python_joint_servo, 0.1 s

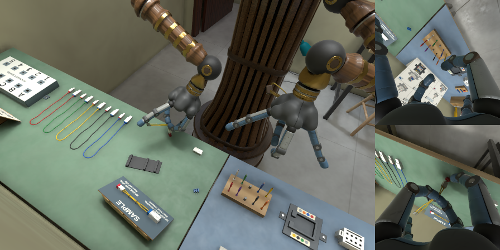R joints 26 97 -117 115 60 -83 35, 672 -128 870, 41 -31 -86, 51 86 -7, 0, tips 0 -8 163, 58 0 185, -1 9 163, -133 0 167. L joints 57 74 -77 122 64 -99 66, 674 253 1013, 34 0 -94, -93 -15 -34, 30, tips 0 25 163, 146 0 158, 0 -25 163, -143 0 160. Torso joints 292. Base. Camera 1151 198 1577, -57 -29 -77, -51 86 6
right.servo_j([0.454, 1.696, -2.040, 2.001, 1.044, -1.443, 0.615])
right.gripper.move(0.000)
right.move_thumb(0.000, -0.008, 0.163)
right.move_index(0.058, 0.000, 0.185)
right.move_middle(-0.001, 0.009, 0.163)
right.move_ring(-0.133, 0.000, 0.167)
left.servo_j([0.989, 1.288, -1.352, 2.125, 1.121, -1.719, 1.155])
left.gripper.move(0.030)
left.move_thumb(0.000, 0.025, 0.163)
left.move_index(0.146, 0.000, 0.158)
left.move_middle(0.000, -0.025, 0.163)
left.move_ring(-0.143, 0.000, 0.160)
torso.move(0.292)
base.move(0.000, 0.000, 0.000)

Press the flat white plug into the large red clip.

right.servo_j([0.465, 1.695, -2.034, 1.996, 1.052, -1.419, 0.578])
right.move_thumb(0.000, -0.003, 0.159)
right.move_middle(-0.001, 0.000, 0.156)
left.move_index(0.146, 0.000, 0.157)
left.move_middle(0.000, -0.026, 0.163)
left.move_ring(-0.147, 0.000, 0.156)
